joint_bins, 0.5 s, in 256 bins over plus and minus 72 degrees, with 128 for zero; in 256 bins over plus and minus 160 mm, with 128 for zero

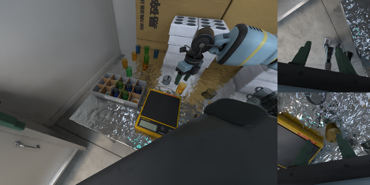R joints 129 79 -96 117 -88 89 -143, 432 -403 115, 1 1 -100, 2 -100 -1, 56. L joints 128 57 -75 122 104 -106 69, 419 257 222, -1 1 -100, 2 -100 -1, 57. Torso joints 340. Base. Head -26 52. Camera 203 -33 474, 56 -27 -79, -43 -90 0

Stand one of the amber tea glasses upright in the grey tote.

125 134 127 128 125 125 122 131 128 128 128 128 128 128 128 132 128 128 128 128 128 128
